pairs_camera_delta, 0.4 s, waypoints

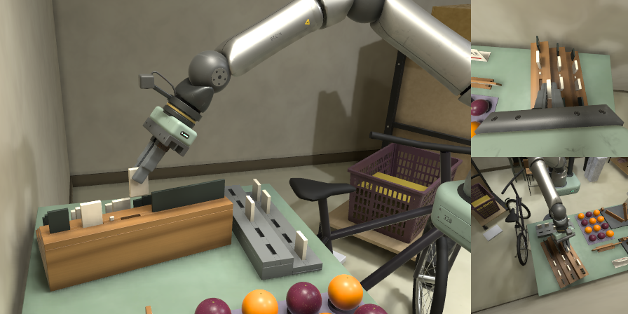R -174 31 820, -57 82 0, -48 -34 81, 7. Camera 501, 4 -93 -37

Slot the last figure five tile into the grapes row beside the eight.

position x=-6 y=+13 z=-18 grip=-7
